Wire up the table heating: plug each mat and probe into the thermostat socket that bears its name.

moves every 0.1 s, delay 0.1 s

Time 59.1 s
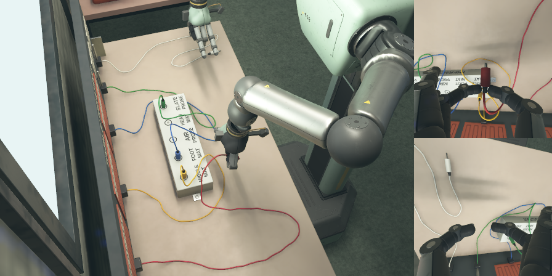C555 R487768540499598482545485412025t500478629i523601630m500521631r477602630e520683617 L511765419484599507511509401009t500517630i523418643m500490632r477413641e567666362

R513513526510501481500e481495485 L469491540498502519500r500503502e470496524
R513515524510501482500e479492482 L469494540498502519500t500491495i500502501m500514491r500503502
R511516522511500482500e473492475 L468497540497501520500t500489494m500517489r500503501
R510518520511500482500e470493470 L468501540497501521500t500488493m500519487r500501500
R509521519510500483500e470496467 L467505540497502521500t500486491m500521485
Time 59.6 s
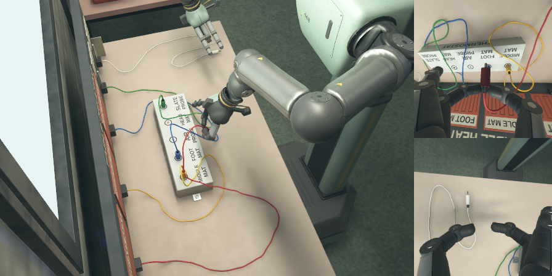C555 R494775555533595500539487409025t500478629i523601630m500521631r477602630e510680609 L493761441452587502506506400009t500517630i523422645m500490632r477418644e550665376

R509522516509500486500 L467509538496502521500t500485490m500523483r500502501
R508522513506500491500 L470514535496502521500t500484489m500525481
R507520510503500495500 L472517532497501520500
R505513506 L474520527497501516500e481527534
R503506502501499500500 L477522522498501512500r500501500e484520531
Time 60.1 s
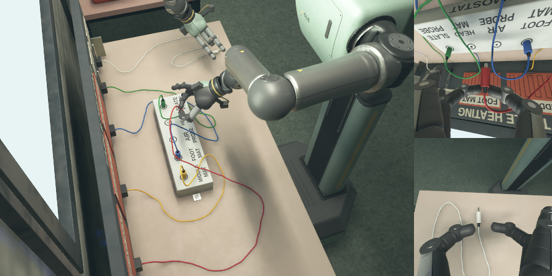C555 R498787564553584512536491407025t500478629i523601630m500521631r477602630e500682597 L474766461423564500502502400009t500517630i523422645m500490632r477420645e532677397

L480523517499501507500e489514527
R501499499500500500500 L483523513499500503500e491512525
L487520508
L492515505
L496510502t500485491i500501500m500522484r500501501
